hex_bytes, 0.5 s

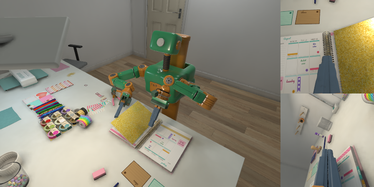R -126 553 582, -26 16 -95, -30 92 23, 0. L 53 552 521, -37 81 -45, -79 -1 62, 0. Camera 1375, 0 58 82, 100 0 0

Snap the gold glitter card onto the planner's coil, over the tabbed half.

78180B835800800800FEB7A991F90D800800800FFF
